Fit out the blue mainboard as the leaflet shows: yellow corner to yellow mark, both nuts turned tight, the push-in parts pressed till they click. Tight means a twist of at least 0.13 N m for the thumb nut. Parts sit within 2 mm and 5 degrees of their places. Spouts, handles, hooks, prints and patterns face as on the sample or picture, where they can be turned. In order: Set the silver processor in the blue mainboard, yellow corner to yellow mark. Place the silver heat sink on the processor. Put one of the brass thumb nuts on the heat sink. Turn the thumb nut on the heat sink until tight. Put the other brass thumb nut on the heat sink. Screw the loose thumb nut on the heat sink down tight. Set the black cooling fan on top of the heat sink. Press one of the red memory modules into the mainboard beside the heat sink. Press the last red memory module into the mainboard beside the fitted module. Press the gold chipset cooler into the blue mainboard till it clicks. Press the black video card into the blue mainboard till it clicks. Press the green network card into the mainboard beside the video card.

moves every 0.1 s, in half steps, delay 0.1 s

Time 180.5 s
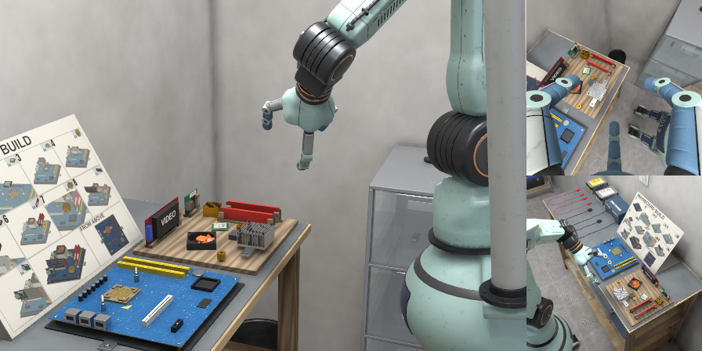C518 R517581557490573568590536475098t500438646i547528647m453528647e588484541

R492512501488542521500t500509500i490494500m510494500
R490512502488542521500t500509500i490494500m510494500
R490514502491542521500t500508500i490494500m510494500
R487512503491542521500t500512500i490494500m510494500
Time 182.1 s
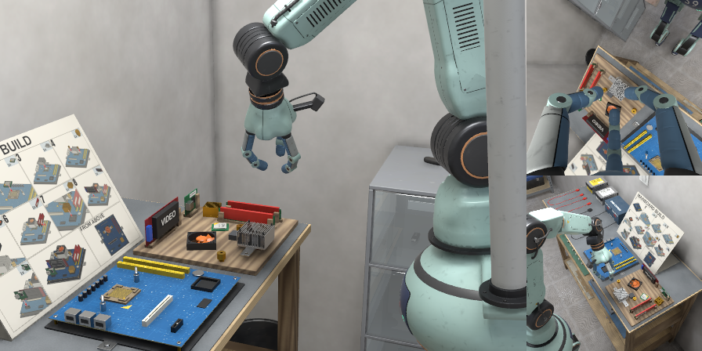C518 R506593559513589543467545417037t500473647i522513646m478513646e569487537

R482512509496546517500
R482512509496546517500
R483512512497544516500
R483514512497544516500
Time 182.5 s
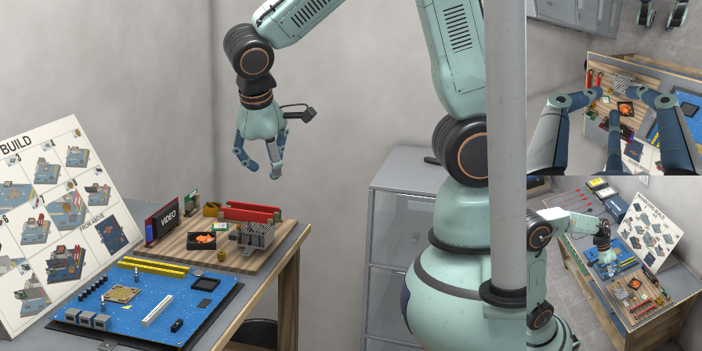C518 R502596561515592536435537433039t500473647i523514647m477514647e565488538

R483512512497546516500
R482512513496546515500
R482512513497546513500
R480512515499546514500
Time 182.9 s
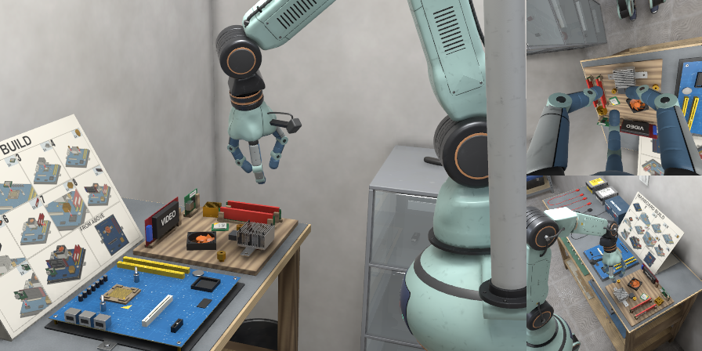C518 R498599564516594529413528459039t500473647i523514647m477514647e560489539

R480512515499546514500
R482512516499546514500
R482512516497546513500
R481510518498546512500
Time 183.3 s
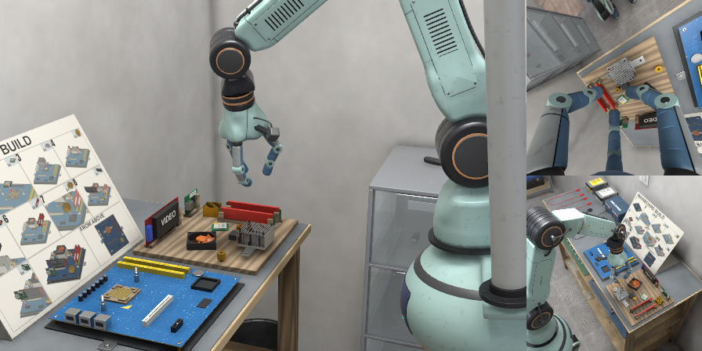C518 R494601567516596522402518492039t500472647i523514647m477514647e556491541

R481512521498546512500
R481512521498548512500
R481512521498548512500
R481512521498546512500
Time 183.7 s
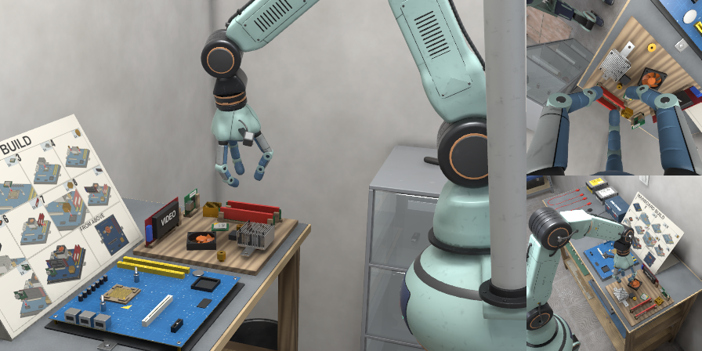C518 R491603570515597517403511523039t500473647i523514647m477514647e551493544

R481512523498546512500
R483514525498548512500
R482516526498548512500
R482518526500546510500
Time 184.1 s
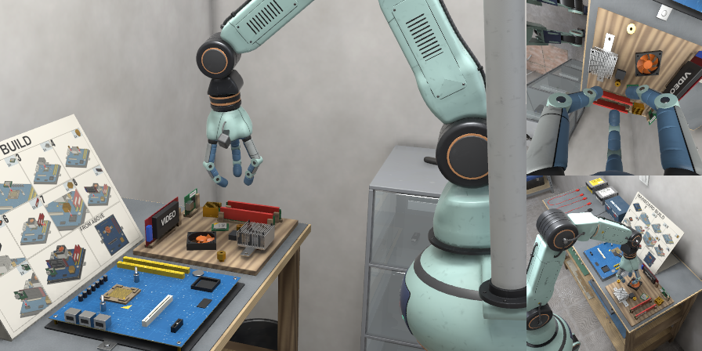C518 R486607576511599510419503559039t500473647i523514647m477514647e548495547

R482520526498546509500
R483522527498546509500
R483524530497548510500
R483524530497548510500
